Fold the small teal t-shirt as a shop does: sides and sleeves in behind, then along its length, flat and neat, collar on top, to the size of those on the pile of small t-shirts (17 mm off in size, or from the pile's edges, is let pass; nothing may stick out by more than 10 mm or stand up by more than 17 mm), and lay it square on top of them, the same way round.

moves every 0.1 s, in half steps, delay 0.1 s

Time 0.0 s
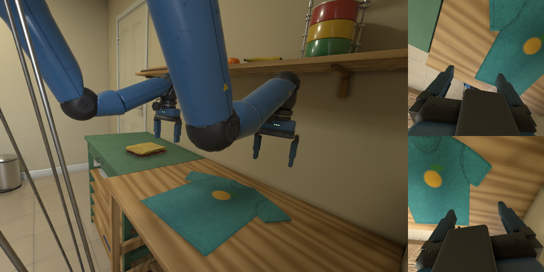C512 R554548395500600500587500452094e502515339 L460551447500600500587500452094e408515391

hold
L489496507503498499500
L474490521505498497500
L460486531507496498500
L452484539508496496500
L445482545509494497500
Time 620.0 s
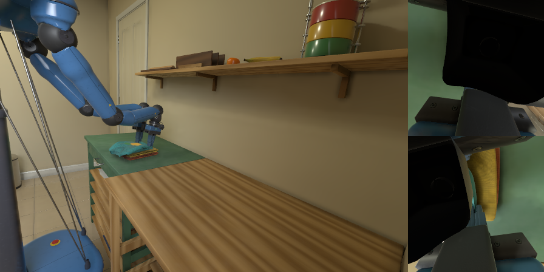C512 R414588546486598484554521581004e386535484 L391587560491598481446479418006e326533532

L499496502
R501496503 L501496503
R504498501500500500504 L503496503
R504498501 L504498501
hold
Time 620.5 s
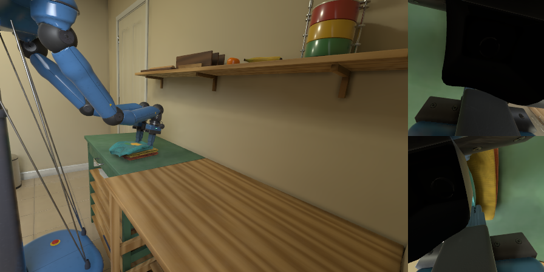C512 R415587547486598484554521581002e386535485 L391587561491598481446479419006e327533533

R500500500 L500500500
hold
R500498500
R500498500500500500495
R500500500
R500502500
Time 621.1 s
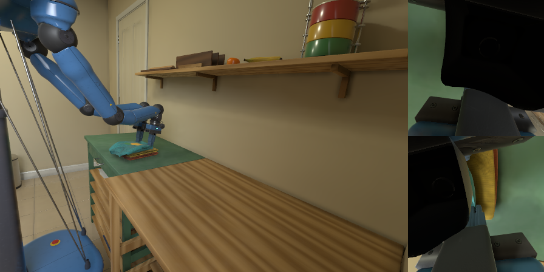C512 R415587547486598484554521581003e386535485 L391587561491598481446479419006e327533533

hold
hold
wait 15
R500500500 L502500501
R502500501 L504500501
R505500504 L505498504
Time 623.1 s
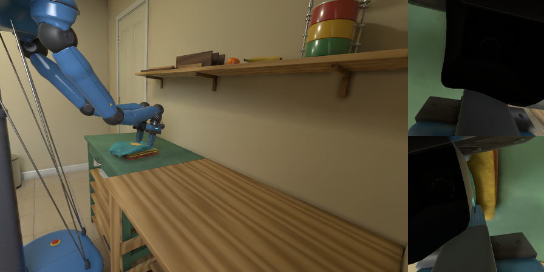C512 R415587547486598484554521581002e386534485 L391587561491598481446479419006e327532533

R505500504 L505498504500502500500
R505500504500502500500 L505500504
R505500504 L507500504
R507498504 L506500506
R507498504 L506500506
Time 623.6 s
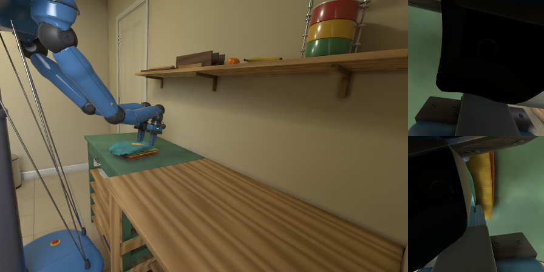C512 R417587548486598484555521581002e387533487 L393587562491598481445479419006e329531534

R507500504500502500500 L508500507500502500500
R507500504 L508500507
R507500504 L509500505
R506500506 L507500504
R506498506 L506498506501502498500
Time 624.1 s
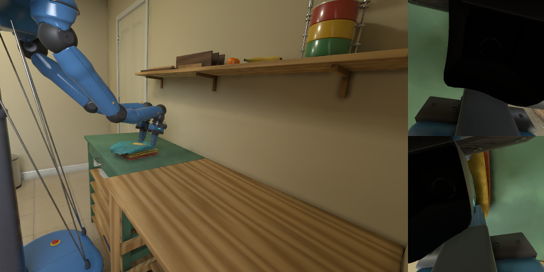C512 R419588549485598484556521580002e389531488 L395587564490598481445479420006e331528536

R507498504500502500500 L506500506
R505500504 L507500504
R505500504 L507500504
R505500504 L507500504500502500500
R505500504502502501500 L505500504
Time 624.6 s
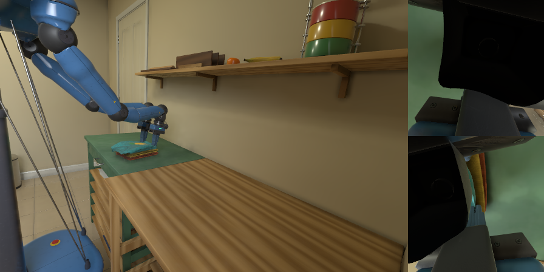C512 R420587550485598484556521580002e390530490 L397587565491598481443479420006e333526537

R506500502 L505500504
R504498501 L503500503
hold
R500500500 L500500500
hold
hold
